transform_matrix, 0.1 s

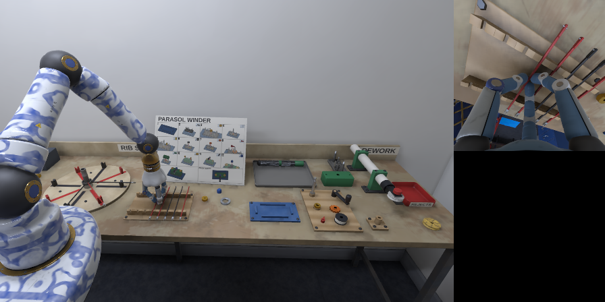R 422 -172 30, 0 0 -100, 1 -100 0, 7, tips 0 -12 147, 9 5 147, -10 6 146. Base. Camera -345 -481 681, 87 4 -49, 4 -100 -1
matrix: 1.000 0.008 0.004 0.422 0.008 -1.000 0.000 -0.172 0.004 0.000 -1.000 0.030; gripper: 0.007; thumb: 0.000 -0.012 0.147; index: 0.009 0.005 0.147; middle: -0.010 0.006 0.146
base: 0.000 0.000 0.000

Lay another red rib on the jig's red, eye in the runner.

gripper: 0.000; thumb: 0.000 -0.013 0.147; index: 0.004 0.002 0.147; middle: -0.007 0.004 0.146
